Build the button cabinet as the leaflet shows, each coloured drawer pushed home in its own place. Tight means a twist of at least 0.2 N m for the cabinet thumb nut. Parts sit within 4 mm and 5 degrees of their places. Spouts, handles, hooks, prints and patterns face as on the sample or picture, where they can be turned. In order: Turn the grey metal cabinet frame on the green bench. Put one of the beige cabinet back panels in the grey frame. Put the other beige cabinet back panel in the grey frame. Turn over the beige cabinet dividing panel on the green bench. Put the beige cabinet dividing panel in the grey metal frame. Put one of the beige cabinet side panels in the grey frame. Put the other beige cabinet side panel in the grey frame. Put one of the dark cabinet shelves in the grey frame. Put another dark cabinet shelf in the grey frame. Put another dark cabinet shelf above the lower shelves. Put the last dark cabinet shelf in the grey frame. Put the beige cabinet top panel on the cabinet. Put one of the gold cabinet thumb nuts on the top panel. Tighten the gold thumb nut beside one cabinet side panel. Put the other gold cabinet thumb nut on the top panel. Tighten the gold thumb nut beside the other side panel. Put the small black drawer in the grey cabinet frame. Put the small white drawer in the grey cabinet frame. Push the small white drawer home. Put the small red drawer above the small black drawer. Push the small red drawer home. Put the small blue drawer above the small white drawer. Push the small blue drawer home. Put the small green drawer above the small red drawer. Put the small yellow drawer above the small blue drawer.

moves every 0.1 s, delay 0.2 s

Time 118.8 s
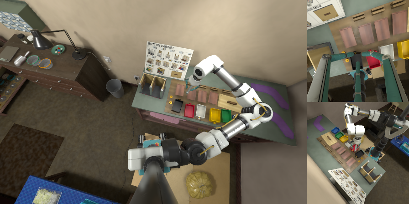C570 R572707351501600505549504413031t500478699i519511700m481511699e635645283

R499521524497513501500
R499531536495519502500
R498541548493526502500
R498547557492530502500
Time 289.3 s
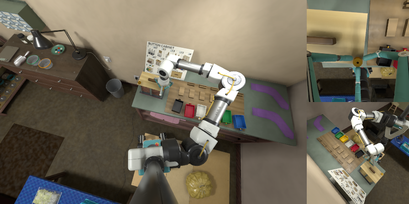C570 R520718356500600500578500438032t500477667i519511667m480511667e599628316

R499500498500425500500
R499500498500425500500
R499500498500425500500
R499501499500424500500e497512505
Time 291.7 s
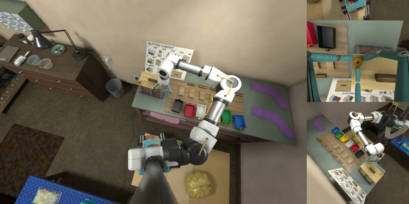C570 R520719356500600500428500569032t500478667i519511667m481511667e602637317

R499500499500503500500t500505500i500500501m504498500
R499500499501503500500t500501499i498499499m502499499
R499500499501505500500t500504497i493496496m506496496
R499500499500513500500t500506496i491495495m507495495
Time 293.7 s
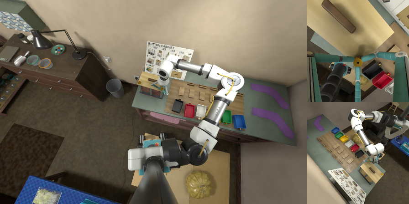C570 R520719356500600500598500480021t500484666i515509667m485509667e600630317

R499500498500576500500
R499500498500576500500
R499500498500576500500e493493502
R499500498501576500500
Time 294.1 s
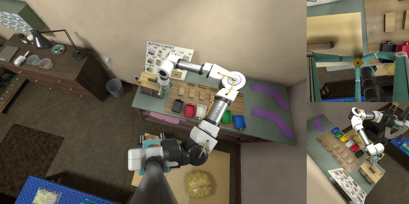C570 R520719356500600500552500415021t500483666i515509667m485509667e600627316

R499500498501575500500
R499500498500575500500
R499500498500575500500e492493502
R499500498500576500500
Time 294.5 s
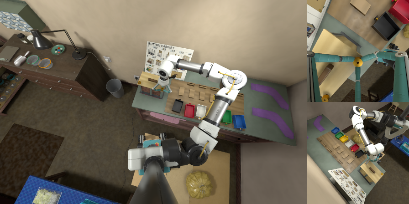C570 R520719356500600500473500404021t500483666i515509667m485509667e599624315

R499500498500576500500
R499500498500576500500
R499500498500574500500e489490502
R499500498500564500500
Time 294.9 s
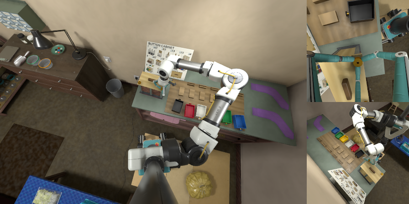C570 R520719356500600500411500455021t500483666i515509667m485509667e597620314

R499500499500550500500
R499500499500532500500t500506497i491494495m509496496
Rt500505498i493495497m507497497
Ri493496496
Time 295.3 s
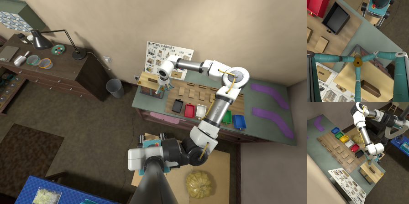C570 R520719356500600500402500520021t500483666i515509667m485509667e595616314

hold
Ri492496496m507496496
R499500498
Rt500504498i493497497m505496497
R499500498500498499500t500502499i498499499m502499499
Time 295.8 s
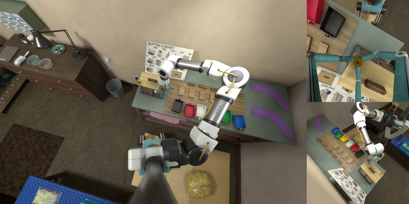C570 R520719356500600500404500530021t500483667i516508667m486509667e595615313

R499500498500495499500t500499500i501500500m500501500
R499500498500486500500i501501500m499501500
R499500498500474500500t500498500i502501500m499501500
R499500498500457500500t500498500i502501500m498501500
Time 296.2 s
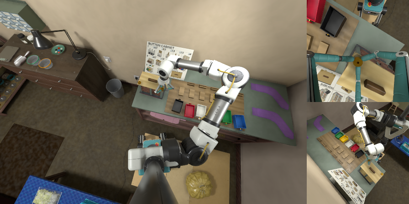C570 R520719356500600500404500526024t500482667i516509667m485510667e595615314

R499500499500442500500t500497500i503501500m497502500
R499500499500432500500e500518508
R500501499500427500500i501501500
R499501498500426500500t500499500m499500500
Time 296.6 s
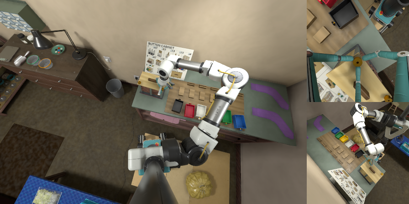C570 R520719356500600500402500479030t500479667i519510667m482512667e596618314

R499500498501425500500i500501500
R499500498501425500500e499517507
R499500499501424500500
R499500499500424499500
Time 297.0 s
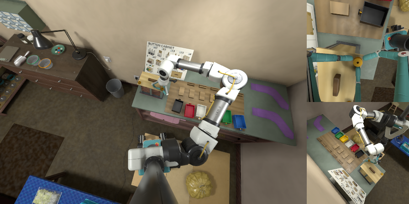C570 R520719356500600500448500415032t500478667i520511667m480512667e598622315

R499501499500424499500e497514507
R499500498500425500500
R499501498500425500500
R499500498500424500500
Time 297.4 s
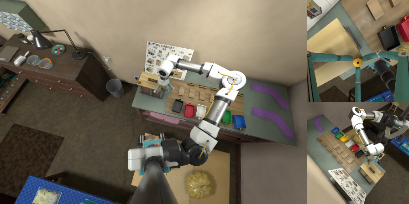C570 R520719356500600500528500404032t500477667i520511667m480512667e599626316

R499501498500424500500e498515506
R499500499500424500500
R499500499500425500500
R500500498500425500500e497512505
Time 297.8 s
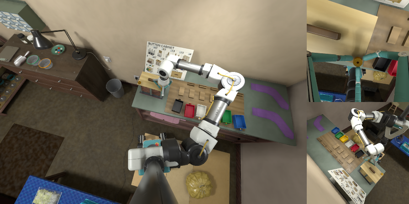C570 R520719356500600500589500455032t500477667i520511667m480512667e600629316

R499501498500424500500
R499500498500424500500
R499500498500424500500e497512505
R499500499500425500500
